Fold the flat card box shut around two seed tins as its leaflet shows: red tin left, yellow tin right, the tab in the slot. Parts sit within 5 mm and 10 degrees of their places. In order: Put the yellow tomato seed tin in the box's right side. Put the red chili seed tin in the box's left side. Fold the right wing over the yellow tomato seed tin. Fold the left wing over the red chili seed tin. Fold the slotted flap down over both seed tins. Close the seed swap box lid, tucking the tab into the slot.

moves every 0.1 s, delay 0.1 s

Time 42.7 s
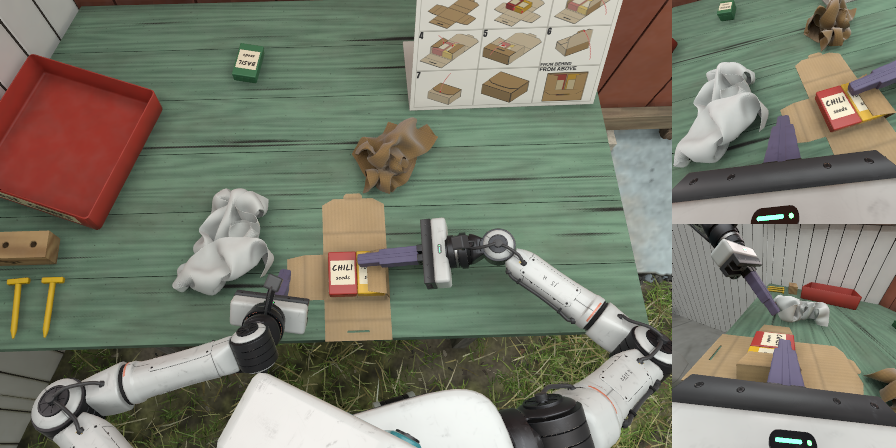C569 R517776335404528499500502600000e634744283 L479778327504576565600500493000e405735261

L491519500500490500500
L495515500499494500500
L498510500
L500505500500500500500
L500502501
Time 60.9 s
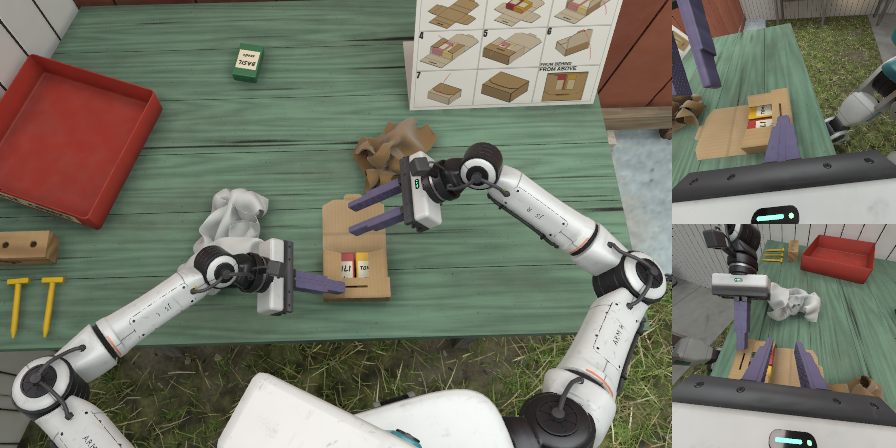C569 R514753347424564491499512599040e624725309 L509773320577563502502501400000e403717267

R499501500500499500500
hold
R501502499
R504509489504500500500
R508517476508500500500
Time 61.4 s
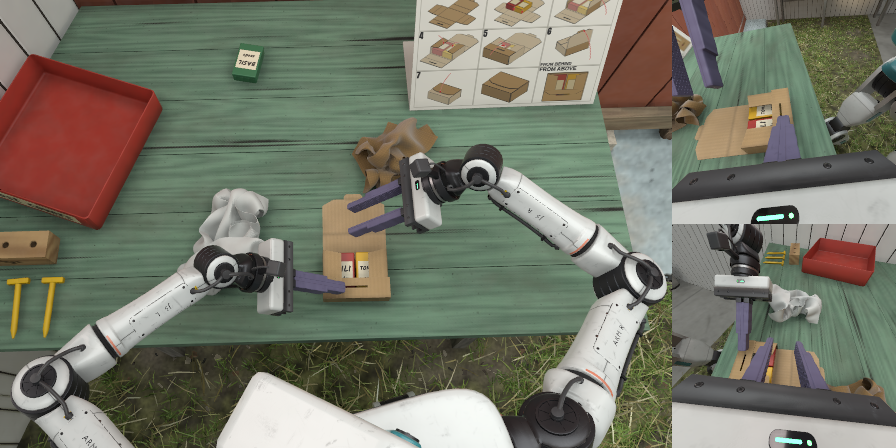C569 R514754345424564492498509600040e626725308 L508773320577563502502501400000e403717267

R511522468509500501500
R511524466510500501500
R510525467510500500500
R509524471508500500500
R505521482505499500500
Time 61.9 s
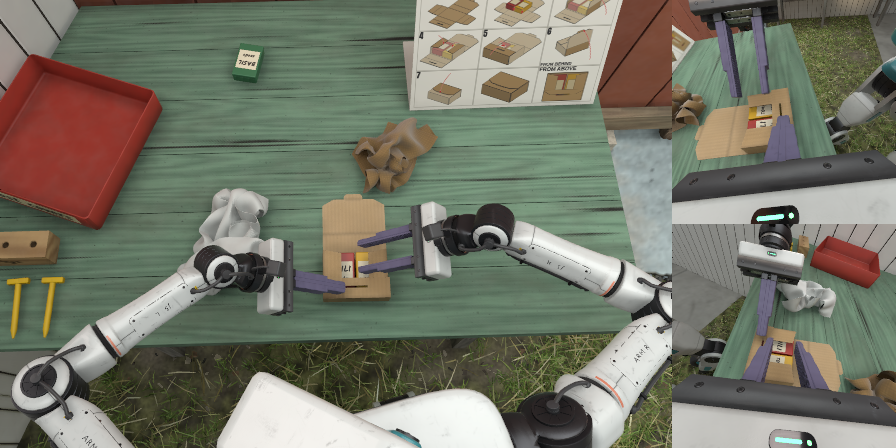C569 R519766329423564504498492600040e640723293 L509773320577563502502501400000e403717267

R502518493
R500515499
R500511500
L499502498
R500506501 L499498497
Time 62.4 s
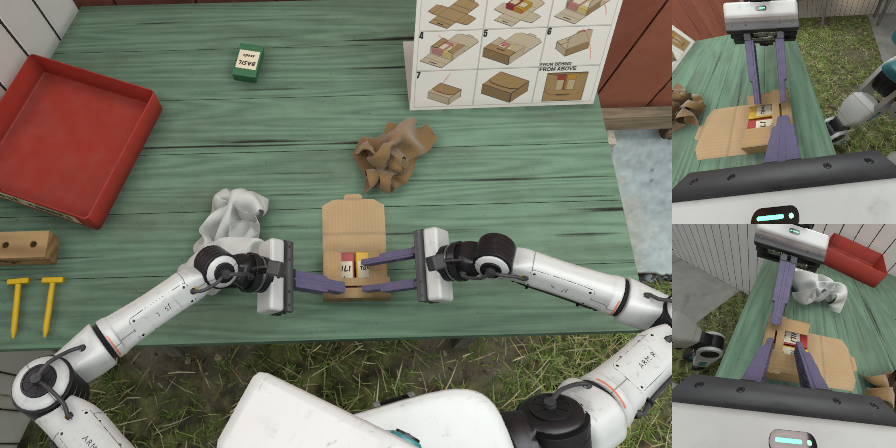C569 R520772326423563505497489599040e640724291 L509773319577564502502501400000e403717268

L498496494
L496497492
L496502494
L498505498
R501506500 L500508500e501501501
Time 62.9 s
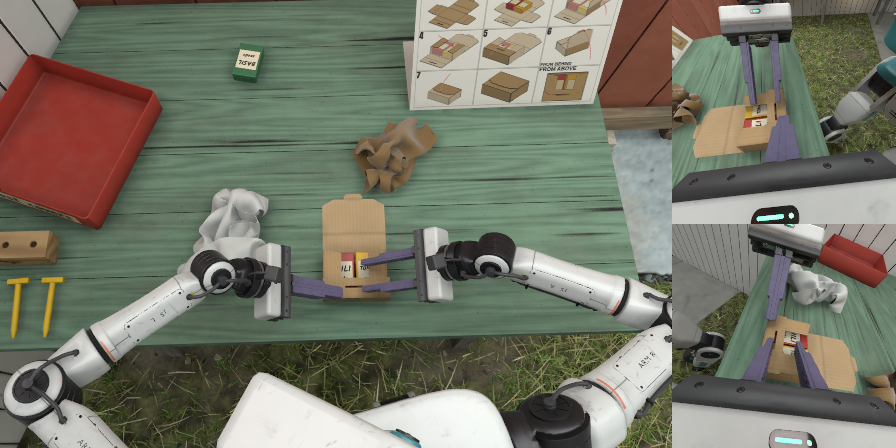C569 R520773326423563504497490599040e640724291 L507773317576564502502500400000e401716265

R501505500 L500509500e501501501
R501500501 L499509499
R501494501 L499509499
R499489505
R497489508500500498500
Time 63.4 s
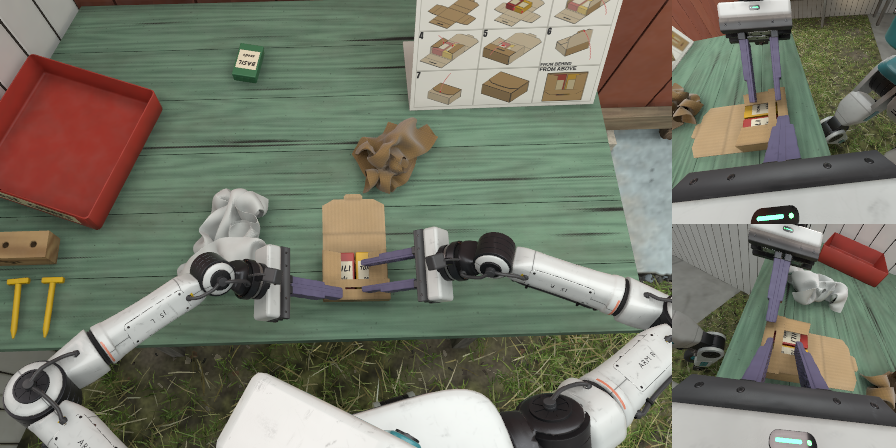C569 R520771326423564505497489599040e640723292 L507773317577563503502501400000e401717266

R493493517498501495500e486502519
R490495528497501492500e476507528
R486498535497500489500e466510535 L499509499
R484501539497500488500
R484502542497500488500
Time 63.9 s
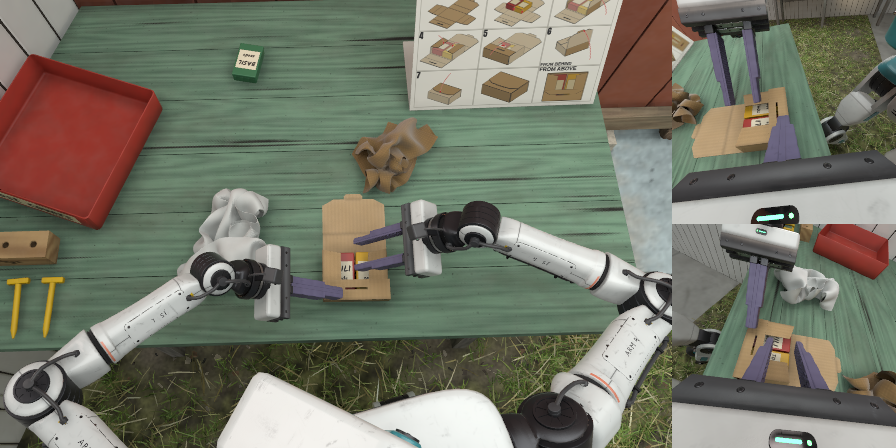C569 R515768339433574502497494600040e625727307 L507773317577563503502501400000e401717266

R485502542497501488500
R485505540497501488500
R486509537497501488500
R489519531497501488500
R492527526497501489500
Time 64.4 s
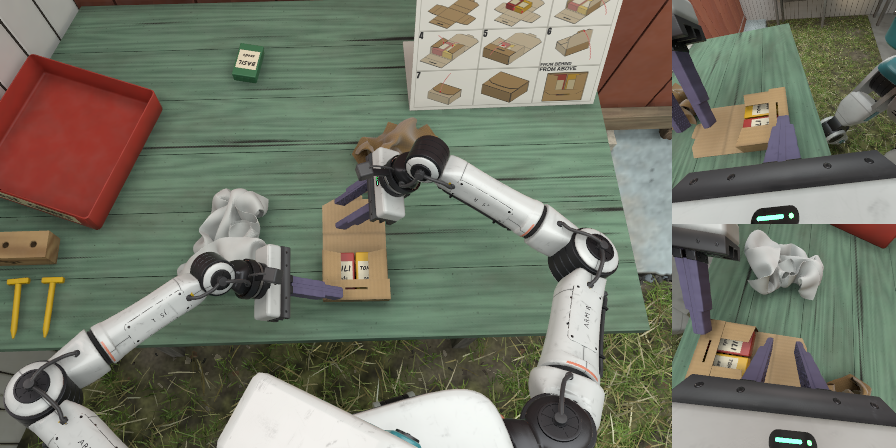C569 R506772362453588496497503600040e599724323 L507773317577563503502501400000e401717266

R495530520498501491500
R496528513499500493500
R498521507500500496500
R500513504
hold
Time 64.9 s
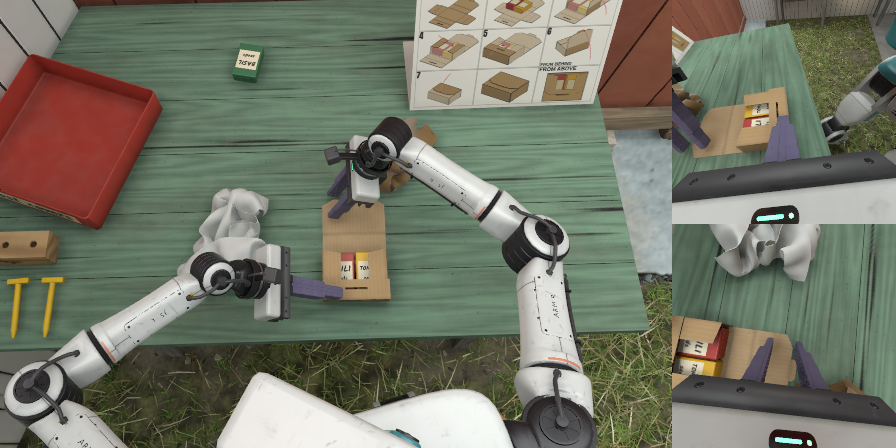C569 R504784368463593493497506600040e587725325 L507773317577563503502501400000e401717266

hold
R500502500
hold
hold
R500501497
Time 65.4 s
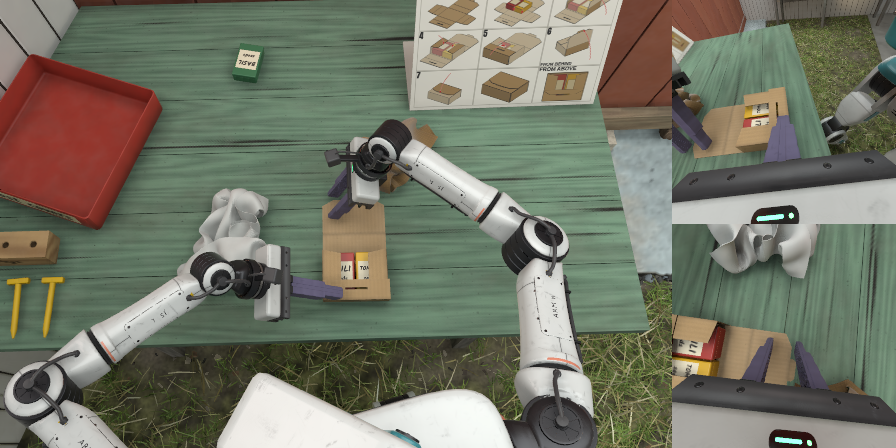C569 R504785368463593494498506600040e588725325 L507773317577563503502501400000e401717266

R500500495
R500500495
R500500496
R499499496498500500500
R499495496496500500500
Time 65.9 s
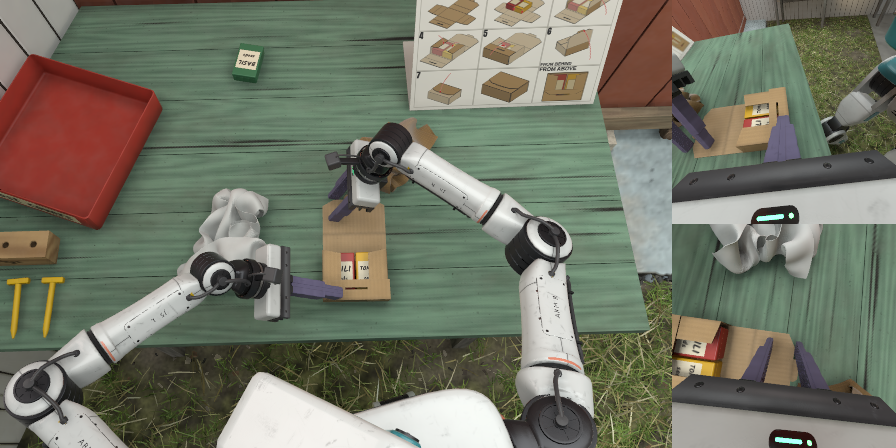C569 R505784366463593494498505600041e589726324 L507773317578563502502501400000e401717266

R499485495494499500500
R499475493492499500500
R498470488492500500500
R498469484492500500500
R500468478492499499500
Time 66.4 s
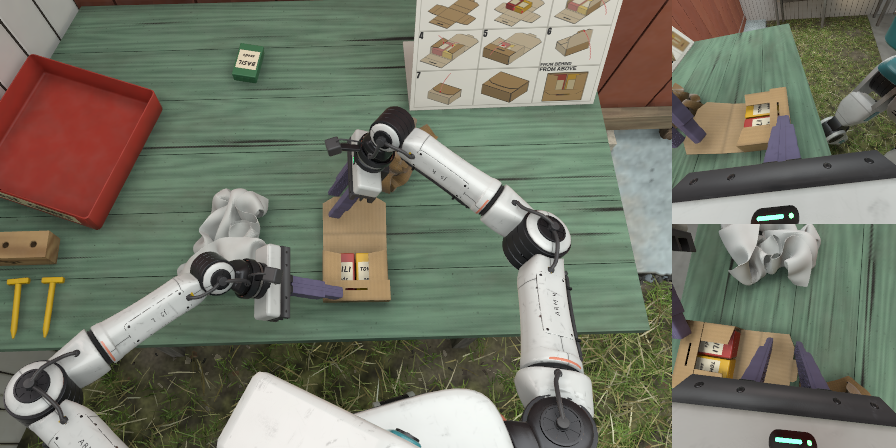C569 R505773364463592485498515599041e587720326 L507773317578563503502501400000e401717266

R500471476492499499500
R500487494
R500504515
R499512525500500501500
R500515526501500501500
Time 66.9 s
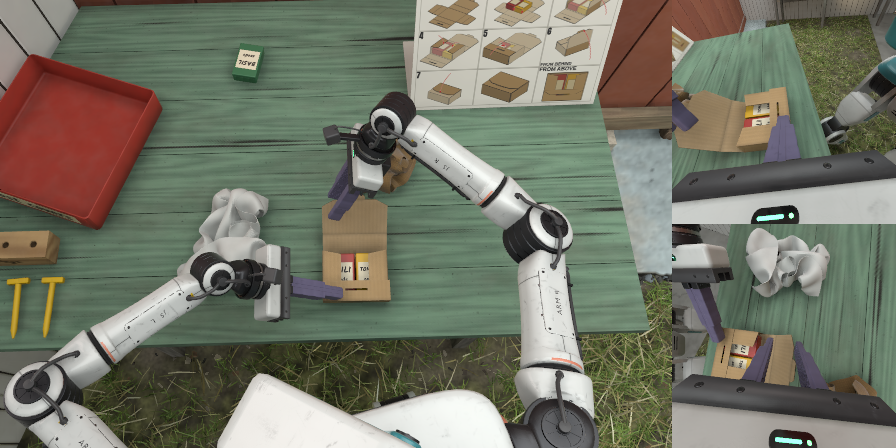C569 R505766361463590477498523597040e584717327 L507773317578563503502501400000e401717266

R508526524503500500500
R514535520504500500500
R511526511503500500500
R504509504
hold
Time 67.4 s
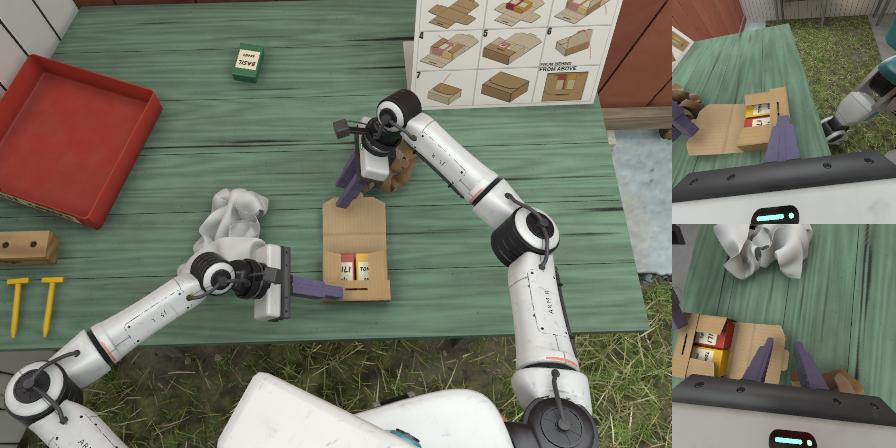C569 R509778371463591481497519598040e583720327 L507773317577563503502501400000e401717266

hold
R504506498
R508510496
R507507494499500500500
R502501492498500500500
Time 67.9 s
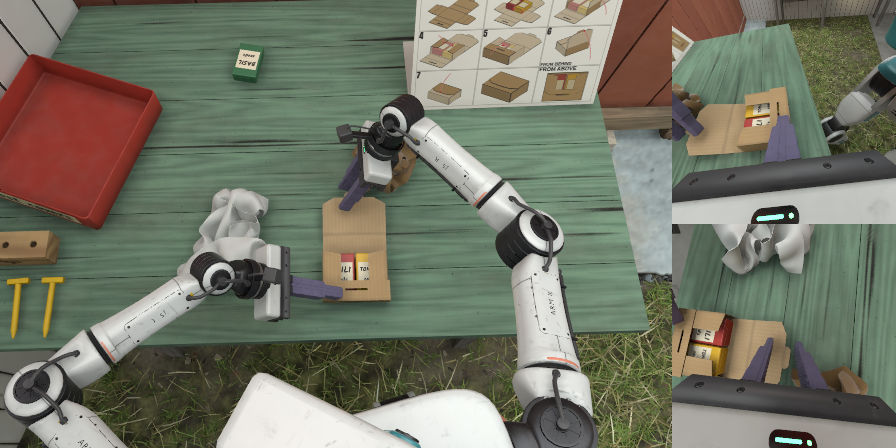C569 R511780370463591482498519598040e586722326 L507773317577563503502501400000e401717266

R500496494496500500500
R500490496496500501500
R500479493498501506500
R501469488500503512500
R502465483502504515500
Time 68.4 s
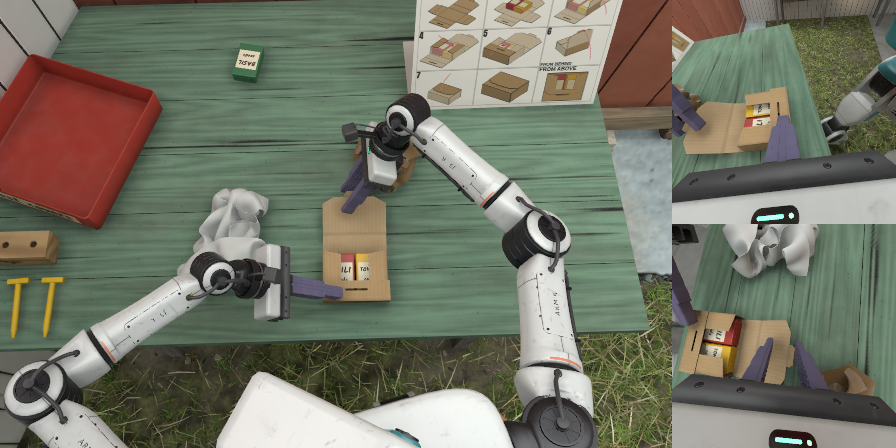C569 R511771365454587480498522598040e594722325 L507773317578563503502501400000e401717266

R502466478503503516500
R502469473503502516500
R503473470503502516500
R503478470503502516500
R502483472503501515500
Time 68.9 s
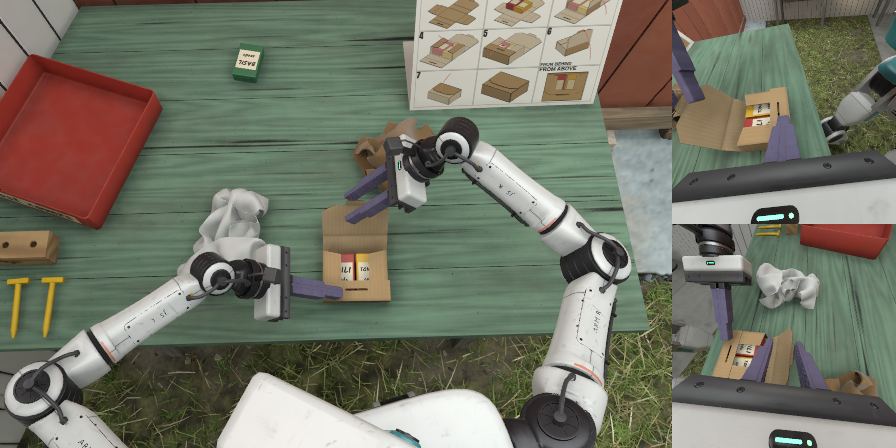C569 R513756352432572488498514599040e618726313 L507773317578563502502501400000e401717266

R501491483502500510500
R500498495500500504500
hold
hold
hold
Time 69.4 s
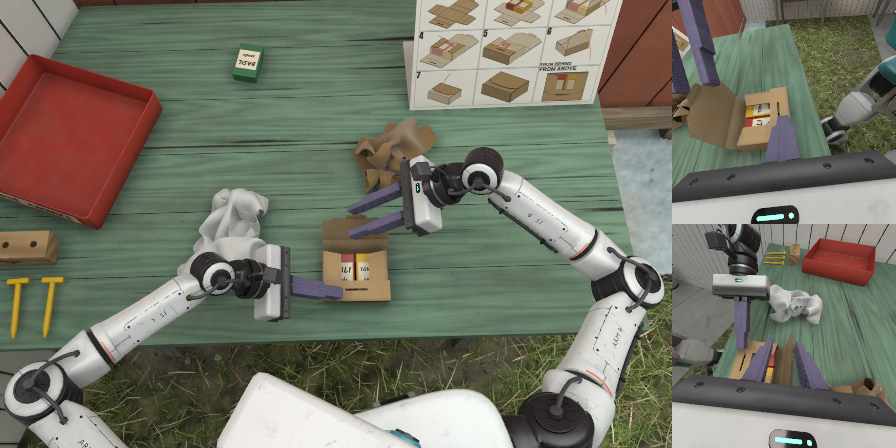C569 R513753346424564491498512599040e623727308 L507773317578563503502501400000e401717266

hold
hold
R500501501
hold
hold
R500501501500500500460
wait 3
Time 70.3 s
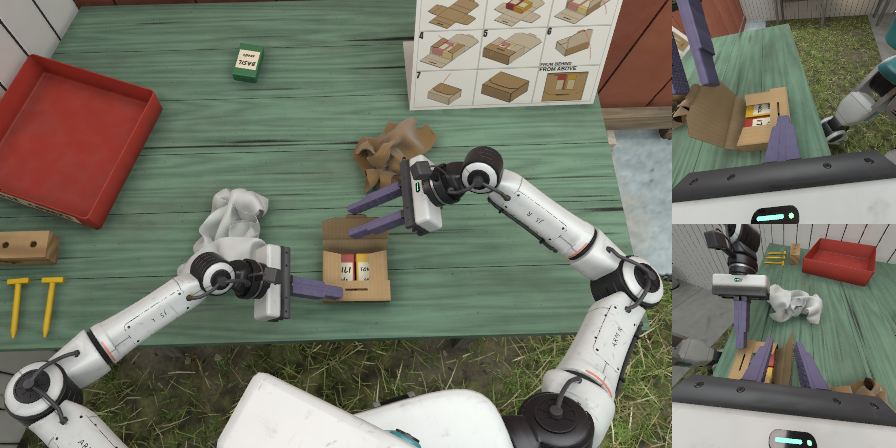C569 R513753346424564491498512599028e623728309 L507773317578563503502501400000e401717266

hold
hold
hold
hold
R500502500508500500500
R500503500516499500500
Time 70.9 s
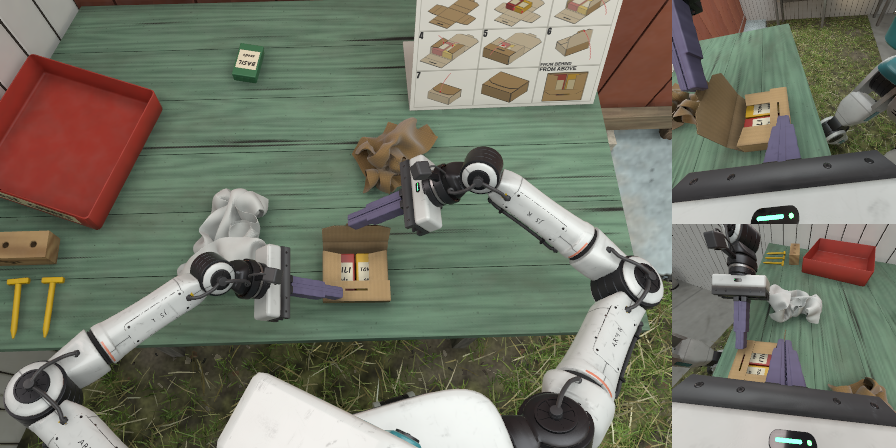C569 R513753346423564495498507600001e624727308 L507773317578563503502501400000e401717266

R500504500518499500500
R500505500518500500500
R500506501518500500500
R500507501518499500500
R500508502519499500500
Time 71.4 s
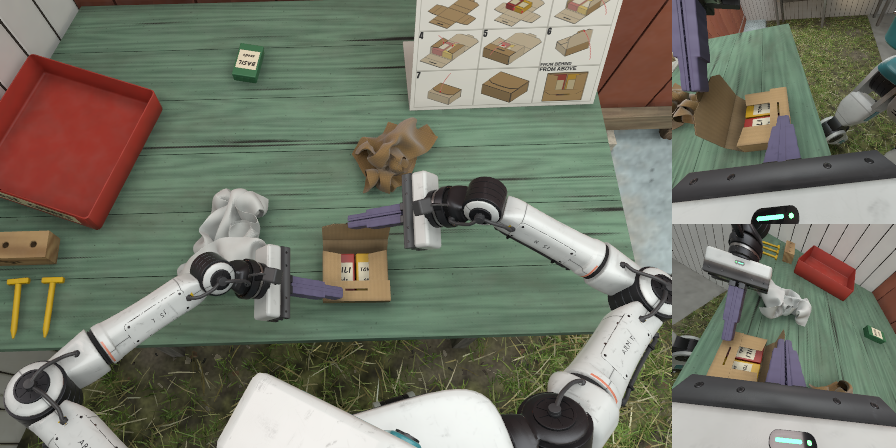C569 R513754347423562515499475597001e631727302 L507773317578563503502501400000e401717266

R500508501519499500500
R500507502518499500500
R500507504518500500500
R500507504518500501500
R500508504518499500500
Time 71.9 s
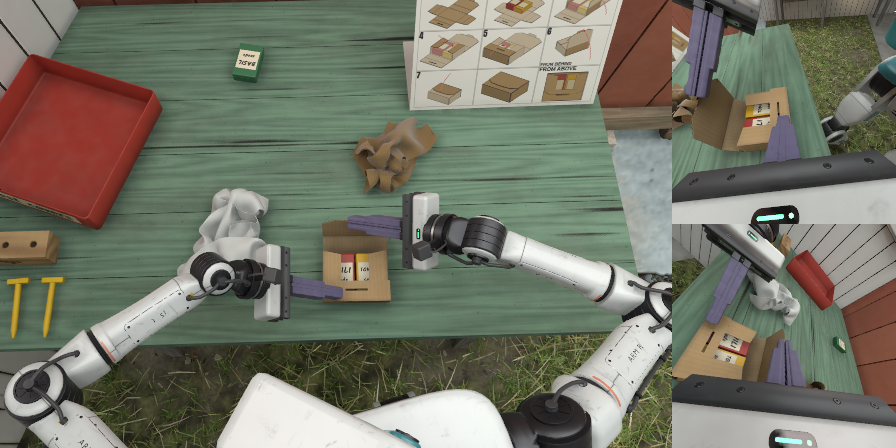C569 R513756348423552536499442581001e635729296 L507773317578563503502501400000e401717266

R500508507518499500500
R500508509518500500500
R499509510518500500500
R499509510518499500500e495527483
R499509511518499500500e492533478
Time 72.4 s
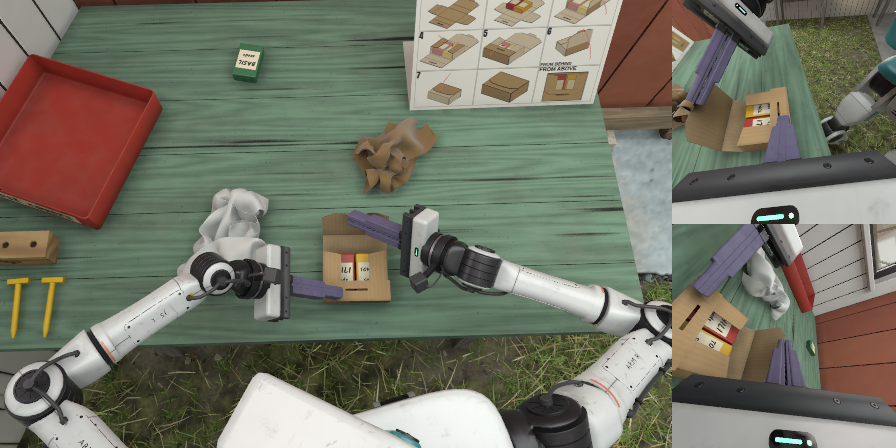C569 R513760353422536552499417555001e635739288 L507773317578563503502501400000e401717266

R499510511518500500500e489536475
R499511511519500500500e485536473
R499511510517500500500e483533473
R500508507510501500500
hold
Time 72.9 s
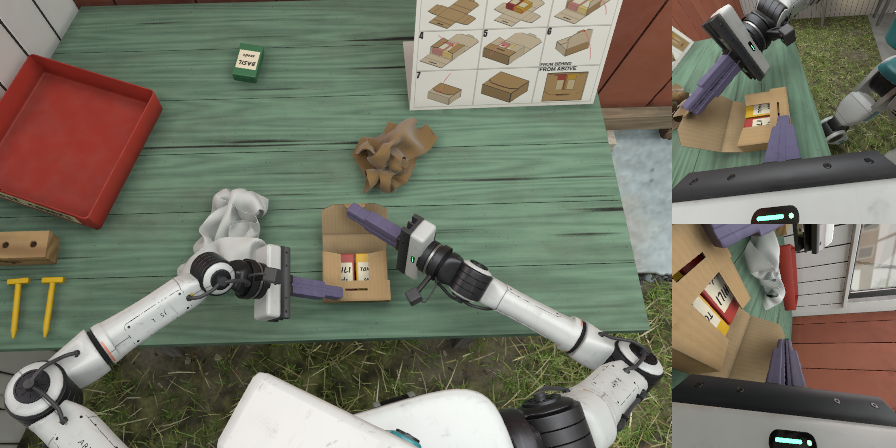C569 R513764358422516560500403525001e628755276 L507773317577563503502501400000e401717266

hold
hold
R500502501500500500500
R500502501500500500511
R500501500
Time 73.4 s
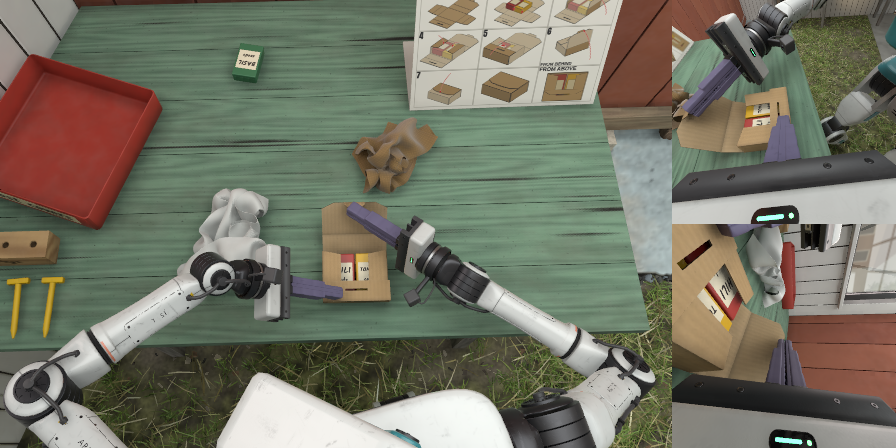C569 R513764358422515561500403524001e628755275 L507773317577563503502501400000e401717266

hold
hold
hold
hold
R500500501499500500500
R500497498494500500500
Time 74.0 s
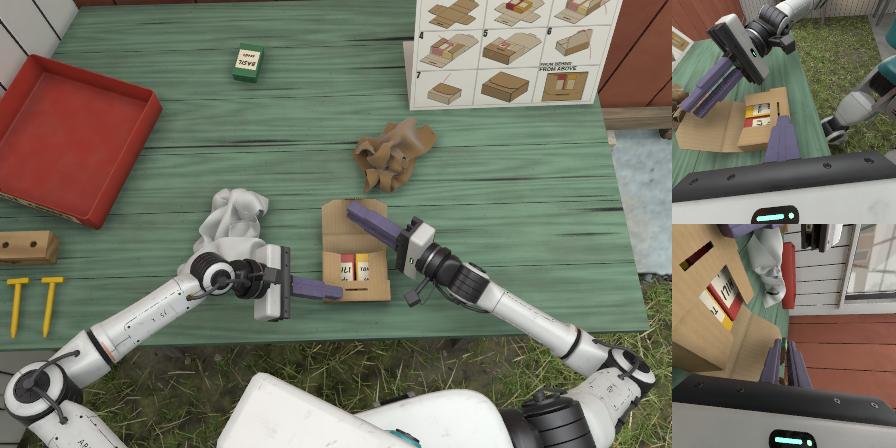C569 R513764358422515561500403524012e628755275 L507773317578563503502501400000e401717266

R500494494488500500500e504493507
R500493492484500499500e503494508
R500493491483500499500e502493510
R500493490482500499500e503491512
R500494490482500500500e503489514
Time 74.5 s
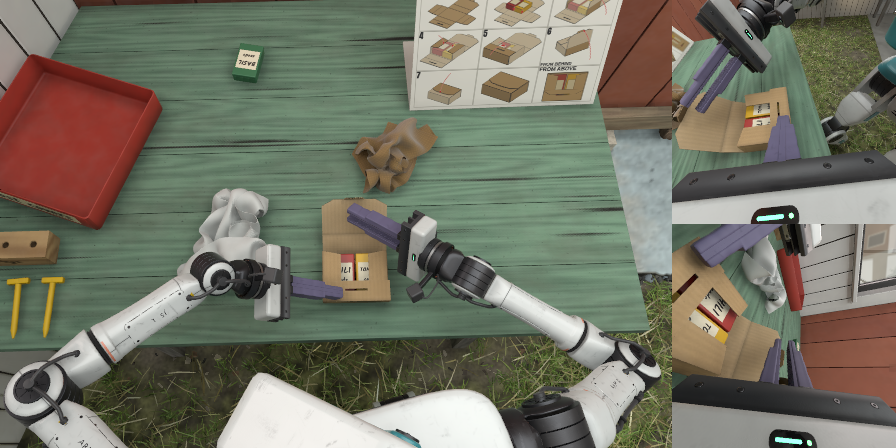C569 R513761354422531555499412548012e630751280 L507773317578563503502501400000e401717266

R500498488482500499500
R501502486483500499500
R502504486483501499500
R502504486483501498500
R501504485482501498500
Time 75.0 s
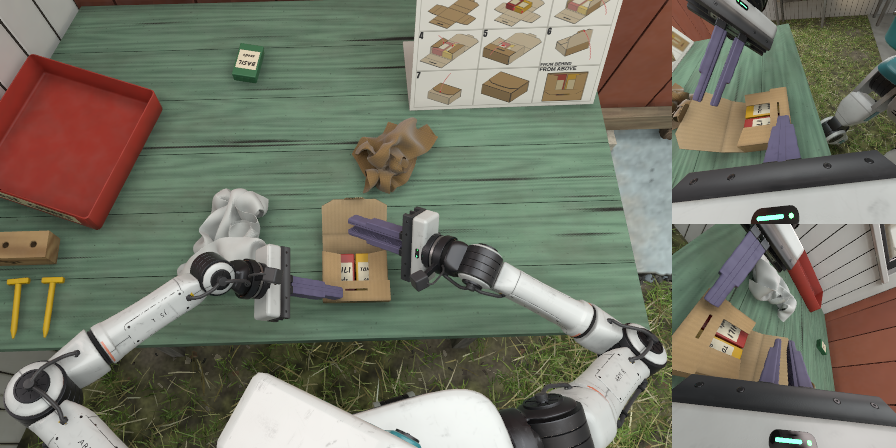C569 R514761347424549542499433574012e630747286 L507773317577563503502501400000e401717266

R501505485482501499500
R502507485483500498500
R502510485483500497500
R502512485483501497500
R502513485483501497500
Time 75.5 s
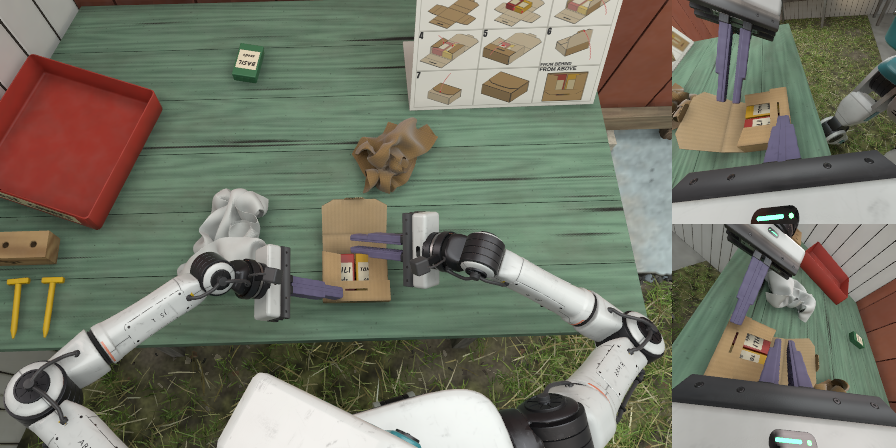C569 R515764338426563525497461592012e629745290 L507773317577563503502501400000e401717266

R502514486484501498500
R501515489487501498500
R501518494493500498500
R501519498
R500517500
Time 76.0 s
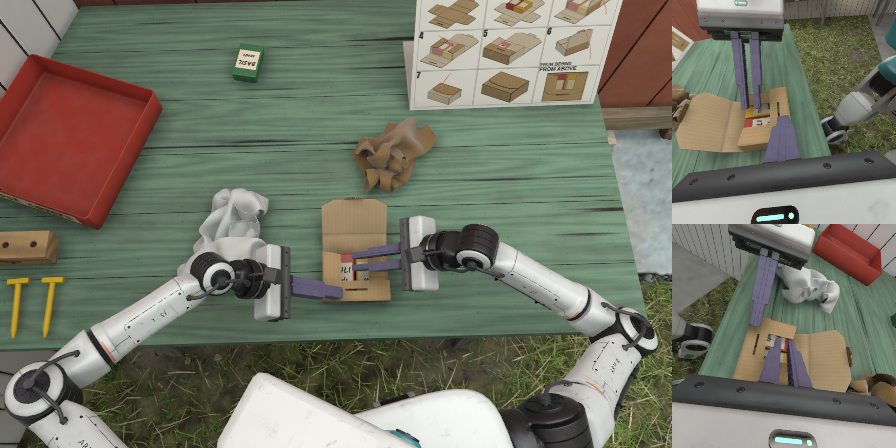C569 R516773332429570511498482598012e627747290 L507773317578563503502501400000e401717266

R500513501
R500508501 L499505498
L499502499
L499501501
L500501503
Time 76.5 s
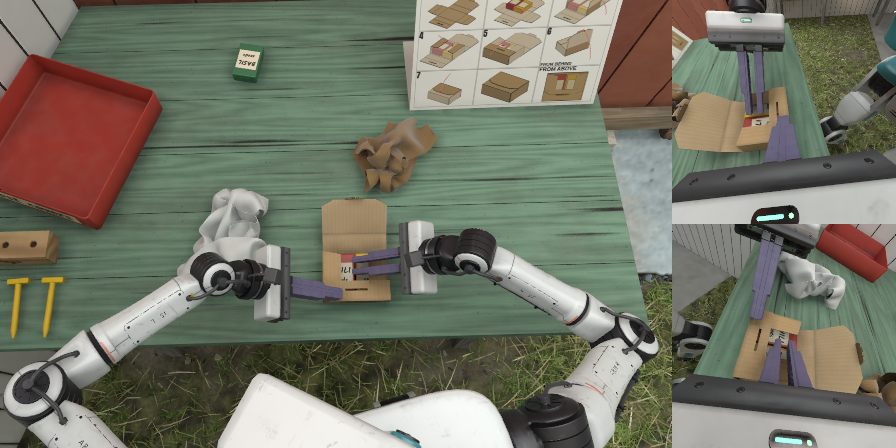C569 R516776332428569511498482598012e628747289 L507773317577564502502500400000e401716266

L500502503
L500503504
L500505503
L499507501
L499507500
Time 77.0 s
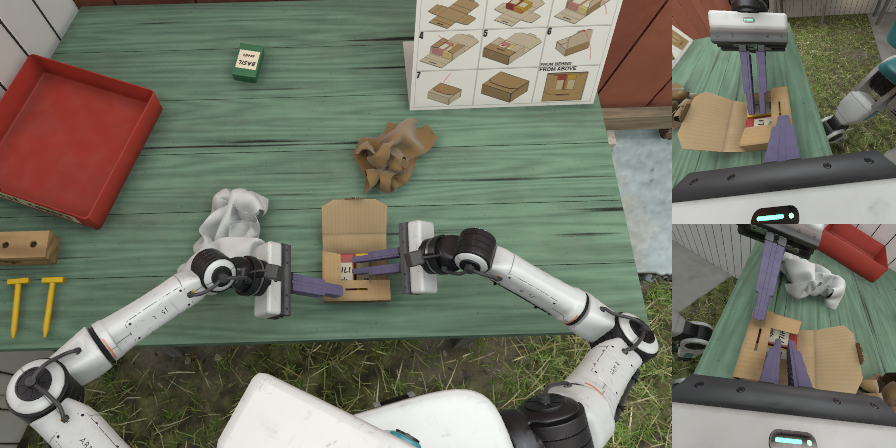C569 R516776332429569511498482598012e628747289 L507773318577564502502501400000e402717266

hold
hold
R500503501495501494500
R500500502490502489500
R503499502489501488500
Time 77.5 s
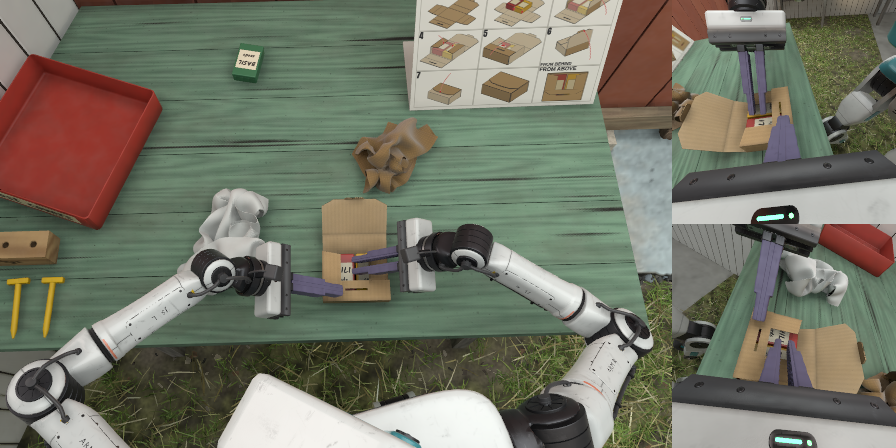C569 R516776332435575506498490599012e623747294 L507773318577563502502501400000e402717266

R507499501490500489500
R510501501494500491500
R509501501498501494500
R506500501
hold
